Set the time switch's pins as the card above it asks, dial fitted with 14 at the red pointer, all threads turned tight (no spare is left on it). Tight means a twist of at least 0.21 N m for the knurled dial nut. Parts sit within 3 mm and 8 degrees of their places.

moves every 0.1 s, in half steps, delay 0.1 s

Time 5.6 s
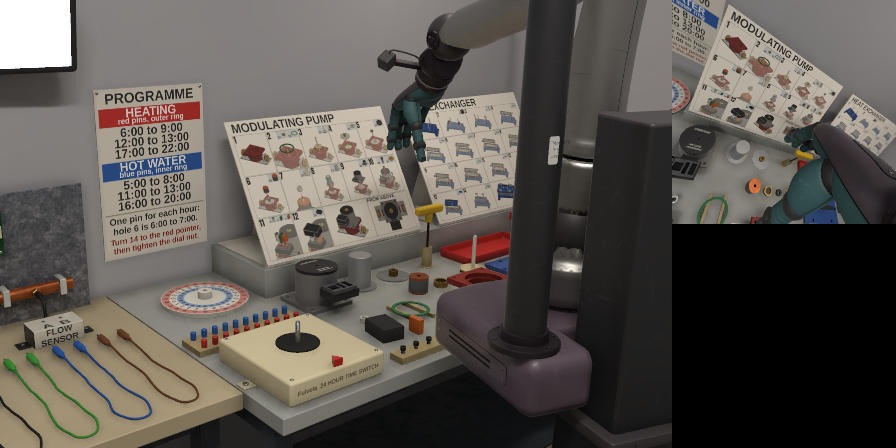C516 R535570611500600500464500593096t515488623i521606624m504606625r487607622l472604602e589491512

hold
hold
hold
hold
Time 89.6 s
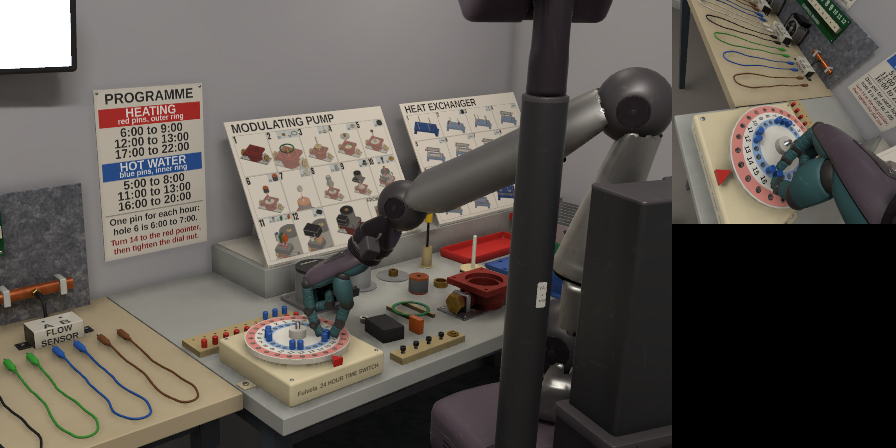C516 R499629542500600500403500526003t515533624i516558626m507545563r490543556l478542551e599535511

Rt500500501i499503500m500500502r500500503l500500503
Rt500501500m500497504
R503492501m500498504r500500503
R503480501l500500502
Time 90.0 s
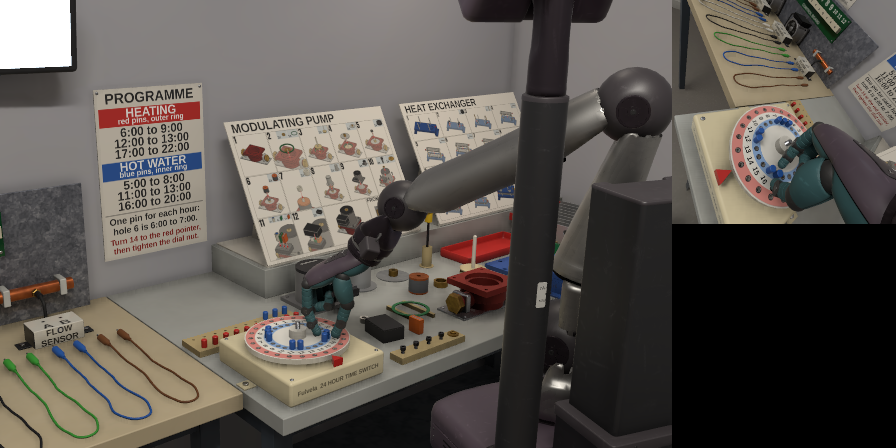C516 R499629542500600500403500526007t515531624i516561626m507545564r490543558l478542553e599535511

R498462507500502500500t500499500m500500502r500500502
R490448519500506500500m500500502r500497504l501498503
R474448539500510500500m500500502l501498503
R455462568500512500500m499500502r500498503l500499502
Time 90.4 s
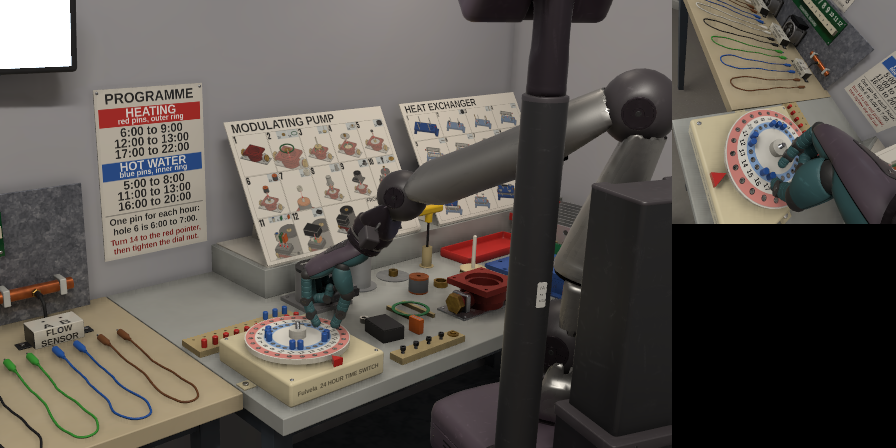C516 R499624543500600500404500527006t515532624i516562626m507543568r490542562l478541556e601535510

R441480593500512500500m499500502r500500502l500500502
R432494604500512500500m500500502r500500502
R432498609501512502500m500500502
R433500606503512501500m500500502l501499501
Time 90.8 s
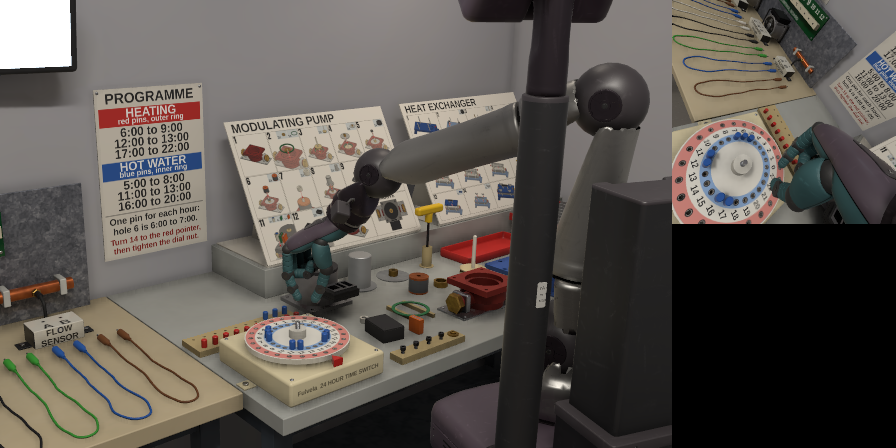C516 R490619557501600500406501533006t515531624i516562626m506542571r490540565l478540559e590534516

R435504605503514501500m500500502
R436514603501514502500m500501502
R442536592501512502500
R459566568501512502500e422520548
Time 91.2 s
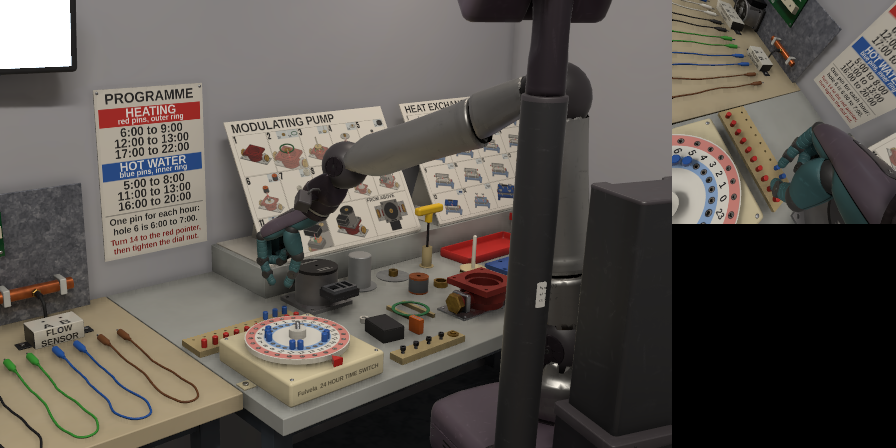C516 R478620575501600500409501541006t515531624i516562626m506542573r490540566l479539560e576535527

R477586541502512499500e433520533
R491586516503512501500
R497568503501510502500
R502544499501508502500
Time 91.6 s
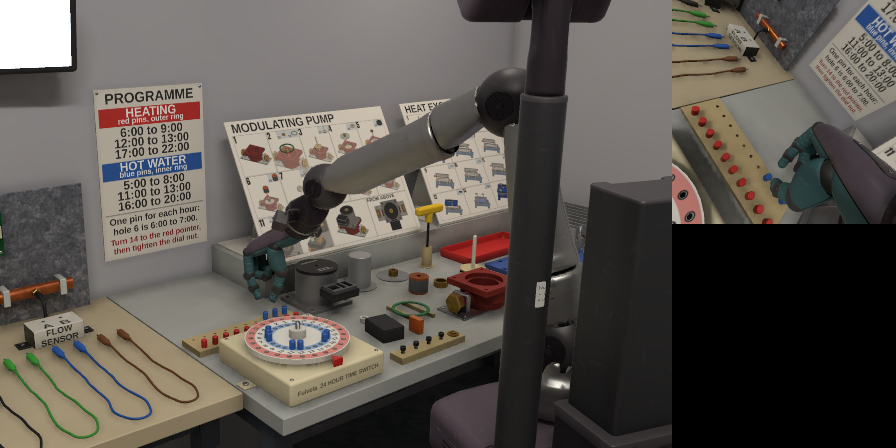C516 R471633584501600500412501547006t515531624i516562626m506543574r490540566l479539560e564538534

R502524499
hold
hold
hold
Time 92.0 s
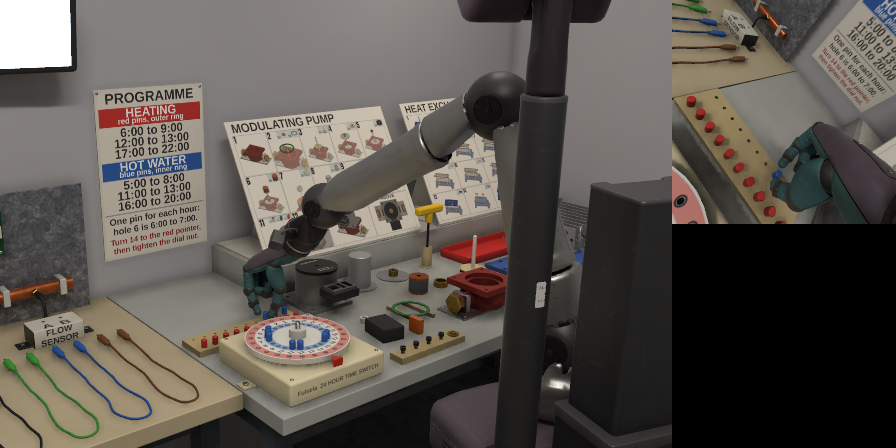C516 R471639584500600500413500550006t515531624i516562626m506543574r490540566l479539560e561539535

R504498499t500503501i501495500
hold
Rt500505500i501494500
Rt500506500i500494500
Rt500503500i500496500
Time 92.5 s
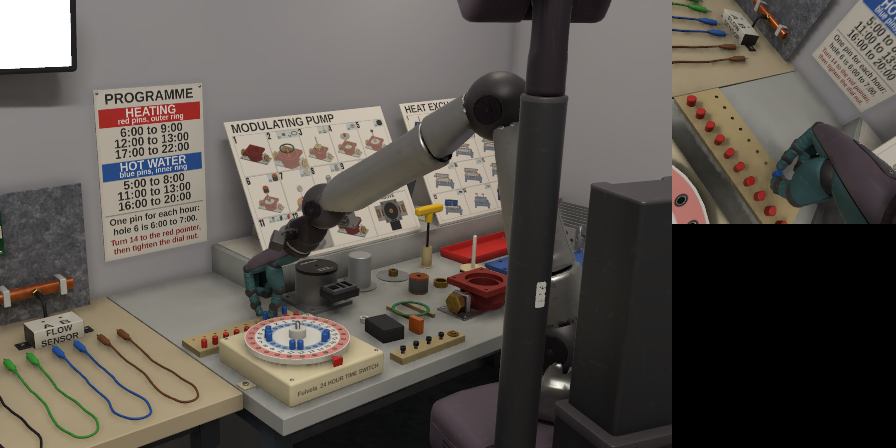C516 R471639584500600500413500550001t515534625i516558626m506543574r490540566l479539560e561539535

Rt500505498i500494498l500500499
Rt501510496i502491496m500500497r500500497l500500498
Rt501513495i502489495l501500497
Rm500500497r500500497
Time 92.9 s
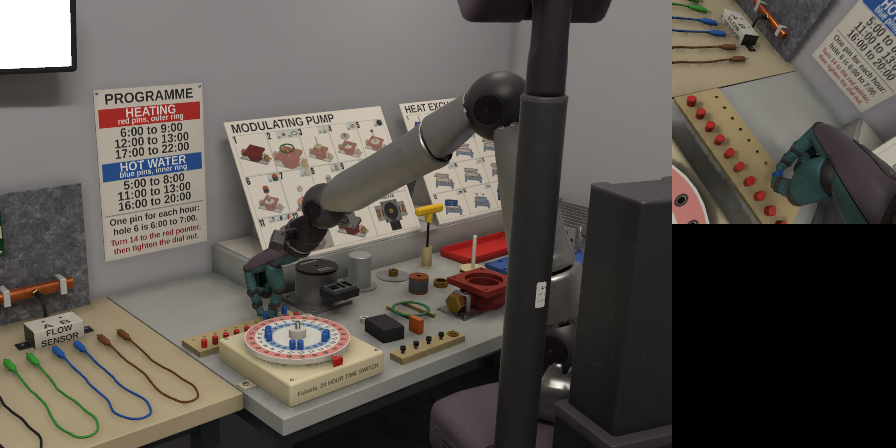C516 R471639584500600500413500550000t515535625i516556626m506543573r490540565l479539559e561539535

R502486499t501512496i502487495m500500497r500500497l501501497
R502470499500498500500m500500497r500500497
R502444499500492500500m500500497r500500497l500500498
R505424496500486500500m500500497r500501497l500500498
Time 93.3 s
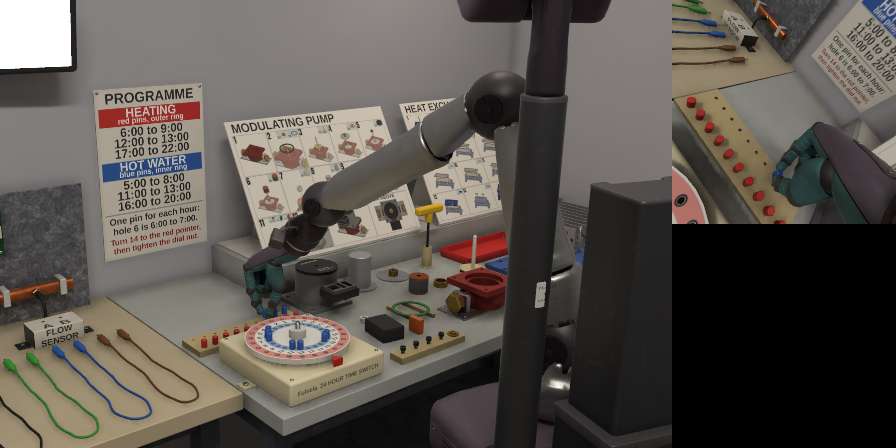C516 R471637584500600500413500550000t515536624i516556626m506543569r490540561l479540555e561539534

R515408482500482500500
R527404464500480500500m500500497r500501498l500501498
R545422438500480500500
R561452418500478500500
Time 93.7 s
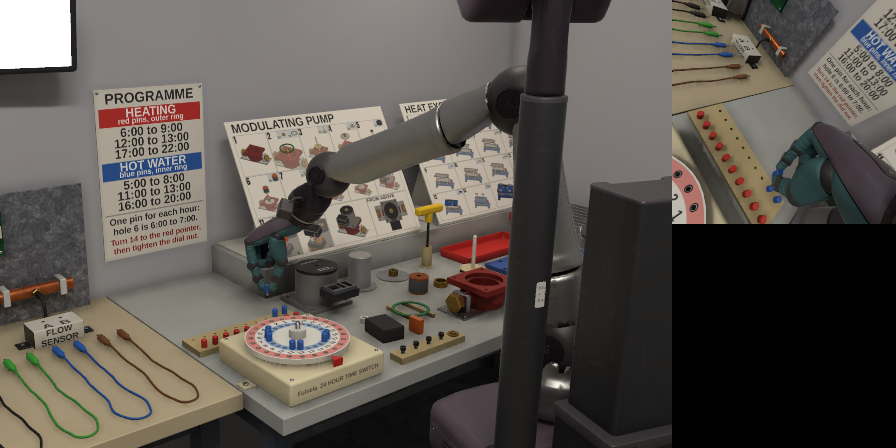C516 R472625583500600500410500543000t515536624i517556626m506544566r490540558l479540553e569536532

R570478401500478500500m500501498r500501499l500501499
R575492397498478501500
R575498397498480501500
R575500397498480501500r499501499
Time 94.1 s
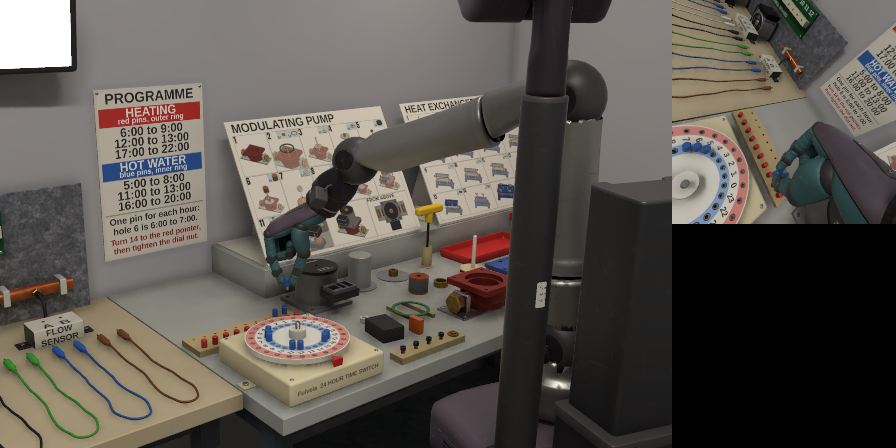C516 R484617567500600501404500530000t515536624i517556626m507544563r490541557l478541552e583534521

R572508401499480498500
R566520409499478498500
R548536435499478498500
R529548464500480500500
